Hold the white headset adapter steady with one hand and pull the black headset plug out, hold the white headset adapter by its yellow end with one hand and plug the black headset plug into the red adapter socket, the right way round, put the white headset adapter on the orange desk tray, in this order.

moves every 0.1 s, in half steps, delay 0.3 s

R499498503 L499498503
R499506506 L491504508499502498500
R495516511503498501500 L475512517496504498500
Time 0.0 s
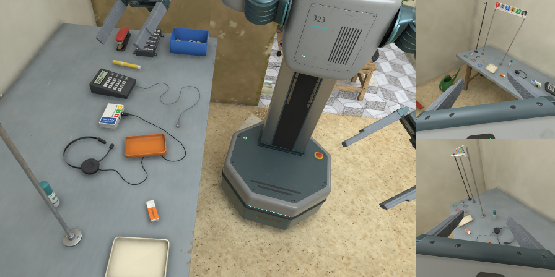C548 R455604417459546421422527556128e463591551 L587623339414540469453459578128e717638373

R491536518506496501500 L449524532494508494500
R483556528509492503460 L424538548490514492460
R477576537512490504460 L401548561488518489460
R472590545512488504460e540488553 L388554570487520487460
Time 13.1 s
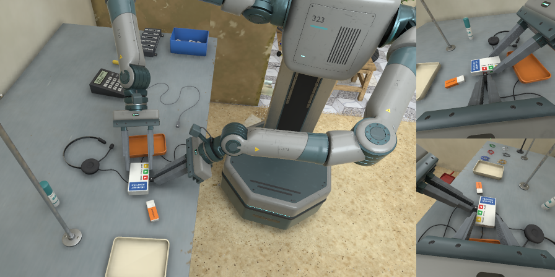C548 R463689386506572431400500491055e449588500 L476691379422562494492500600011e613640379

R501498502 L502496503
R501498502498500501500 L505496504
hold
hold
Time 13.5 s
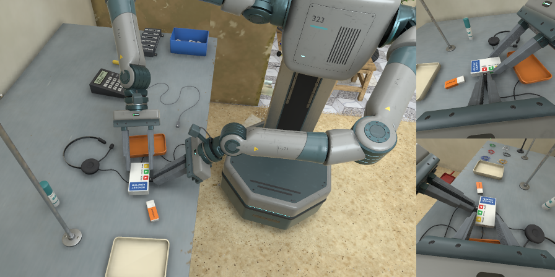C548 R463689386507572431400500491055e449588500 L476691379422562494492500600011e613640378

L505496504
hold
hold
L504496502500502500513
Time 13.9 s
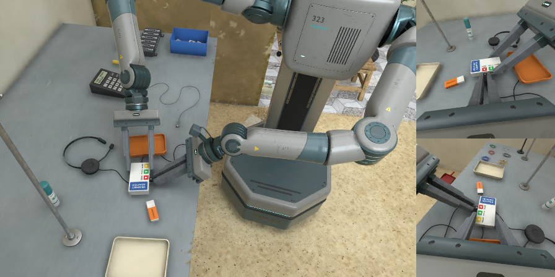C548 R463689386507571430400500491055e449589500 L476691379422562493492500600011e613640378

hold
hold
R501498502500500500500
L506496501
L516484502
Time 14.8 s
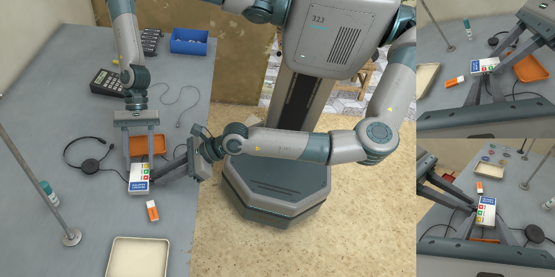C548 R463689386507572431400500491055e449588500 L478689379422562494492500600024e615639377

R506426508500516500500e507474529 L617436491
R508440516500528500500 L628440486
R507464522499538498500 L627448485
R507484524497544499500 L606458486
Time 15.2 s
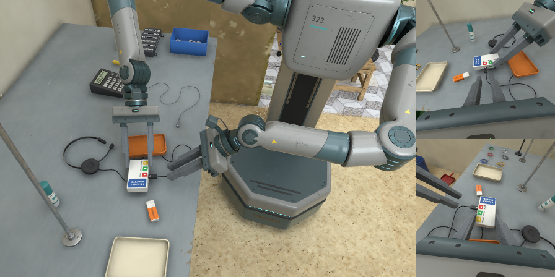C548 R463681386503572431400500496055e450584502 L493679378421561493492501600024e627635369

R505492526496548498500 L581468491
R503494527496550498500 L551480497
R505494528496550498500
R507494529497550499500
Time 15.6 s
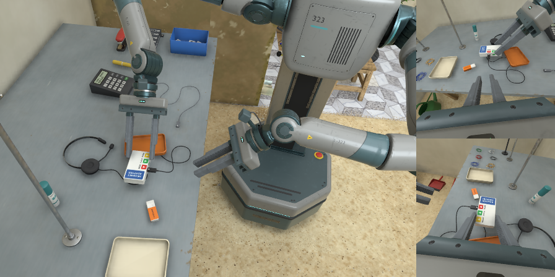C548 R464678389490572431401501515055e449595511 L507673376421561493492501600024e644631363

R507494529497550499500
R509494528497550499500
R510496529496550498500
R512496528496550498500
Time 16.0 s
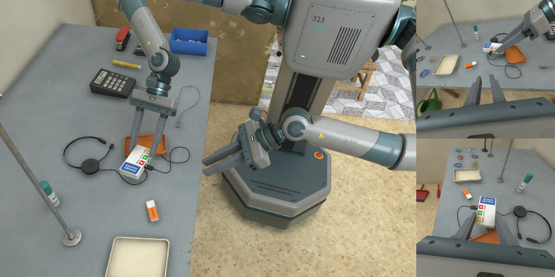C548 R465678394472571435409502541055e448597507 L511671376422562494492500600024e647630362

R511496531499550498500e507466406
R511498531499550498500e509466402 L503498501
R511498531499548498500e516460398
R512498533499548498500e525450390 Le501512502
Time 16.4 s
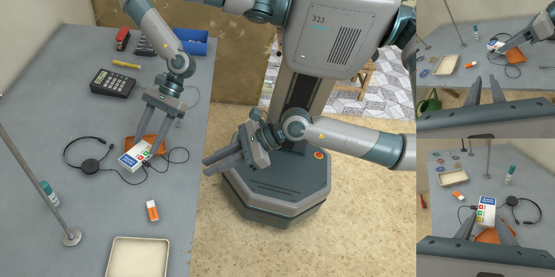C548 R466678398457570444423504564055e449591495 L511672376422562494492500600024e647630362

R512496533499550498500e529452389
R512496533499550498500e537452386
R512496533499550498500e540452391
R513498534499550498500e546450392
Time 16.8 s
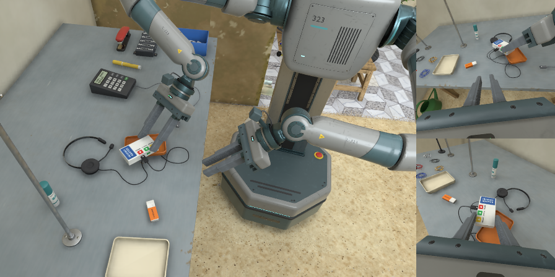C548 R468678403443571458445506584055e451585480 L511672376422562494493500600024e647631362

R513498534499550498500e549452400
R512502533499546498500e545468412
R512510528500540500500e533490427
R509522520500528500500
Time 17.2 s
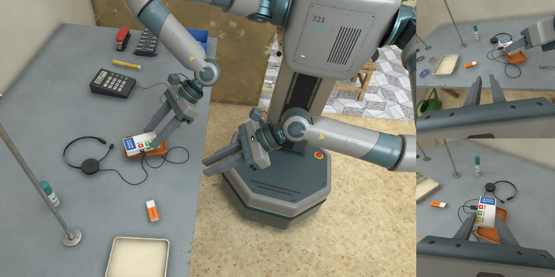C548 R469678408436571472466507594055e457578465 L511672376422562494493500600024e647631362

R506530513
R504524507
R502514503
hold
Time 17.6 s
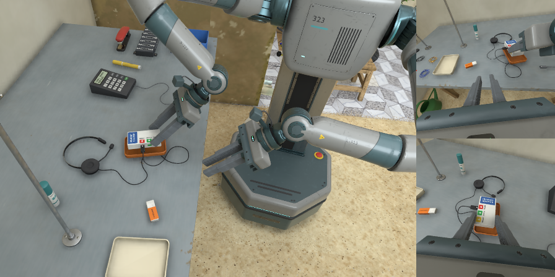C548 R471681411432572484484507598055e461577455 L511672376422562494493500600024e647631362

R501500502
hold
hold
R501506502498502501500
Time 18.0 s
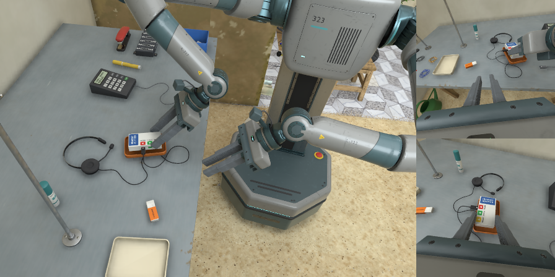C548 R471683411432572484484507599055e461578454 L511672376422562494493500600024e647631362

R501514504498500504500
R499520503
R499520503
R501518502
R503516501
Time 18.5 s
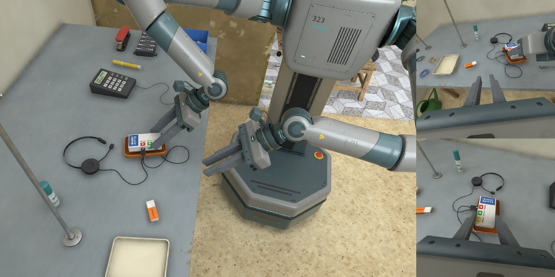C548 R470685411431571484484508598055e462580453 L511672376422562494493500600024e647631362

hold
R503506501
hold
hold
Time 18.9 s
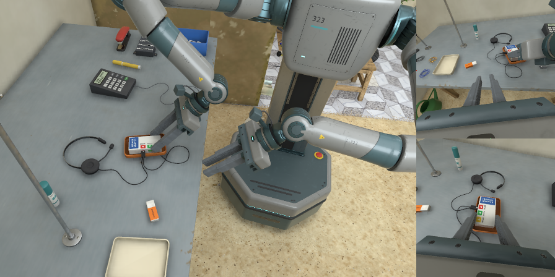C548 R470688411431570483484508598055e462582451 L511672376422562494493500600024e647631362

R501502502
R501502502502500499510
R501502502502500499507
hold
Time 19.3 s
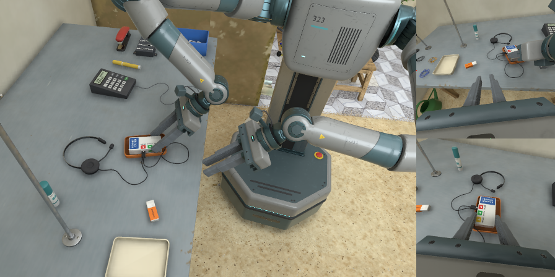C548 R470688411430570483484508598055e462582450 L511672376422562494493500600024e647631362

L501498502
R501492504
R499476503
R502452503
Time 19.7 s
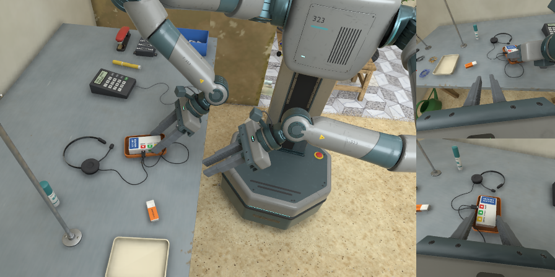C548 R471688411431570483484508598062e462582450 L511672376422562494492500600024e647631362

R509422503
R515402504e504440538
R518390505
R519400507
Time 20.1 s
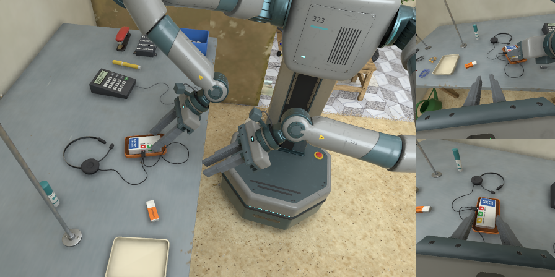C548 R471683412431570484484507598062e462578453 L511672376422562494493500600024e647631362

R516418506
R512444504
R507468503498502501500
hold
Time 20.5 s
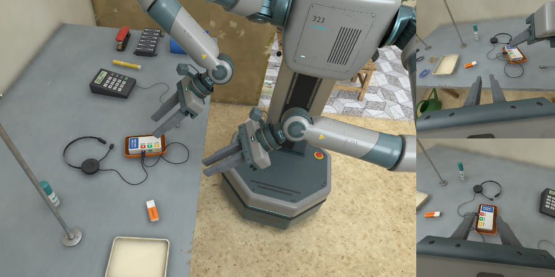C548 R473667412431571483484508598062e463568460 L511672376422562494493500600024e647631362

hold
R501496502500500500500
hold
hold
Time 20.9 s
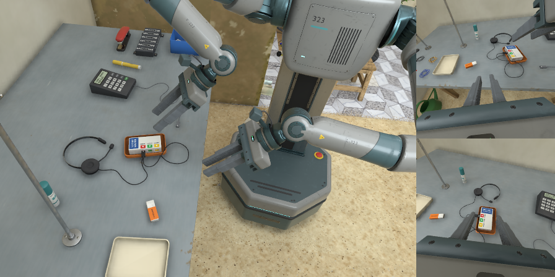C548 R474663412431570484485508599062e464566461 L511672376422562494493500600024e647631362

hold
hold
hold
hold
hold
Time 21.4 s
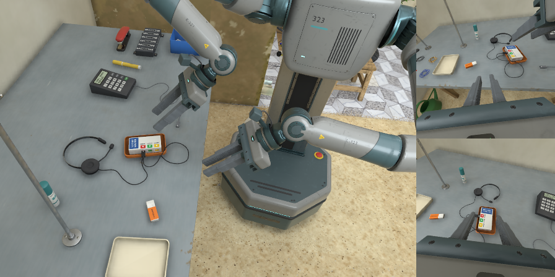C548 R474663412431570484485508599062e464565462 L511672376422562494493500600024e647631362

hold
hold
hold
hold
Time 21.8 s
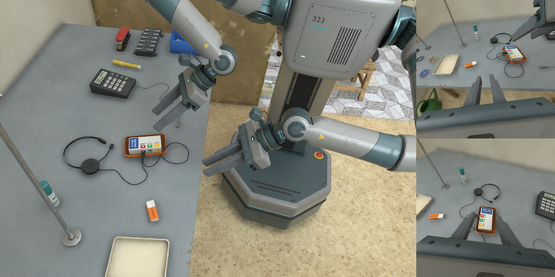C548 R474663412431570484485508599062e464565462 L511672376422562494493500600024e647631362

hold
hold
hold
hold
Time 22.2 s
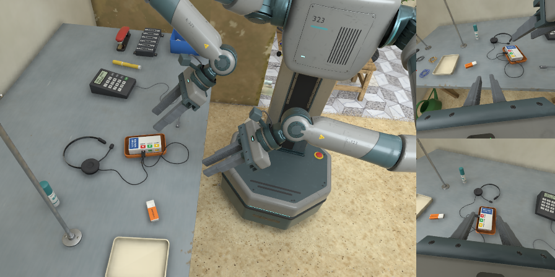C548 R474663412431570484485508599062e464565462 L511672376422562494493500600024e647631362

done
